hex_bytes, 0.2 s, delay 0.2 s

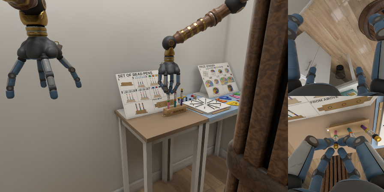R 148 261 989, 1 100 1, 89 -1 -45, 20, tips 0 -20 179, 20 0 179, 0 20 179, -20 0 179. L -359 135 587, 0 100 0, 79 0 62, 195, tips 0 110 179, 110 0 179, 0 -110 179, -110 0 179. Base. Camera 1225, -1 28 96, 100 2 0

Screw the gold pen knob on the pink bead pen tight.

80080080080980E716F348008218007E08008008007DF800820800800800800800800800800000800800800800800800800800800800800800800800800
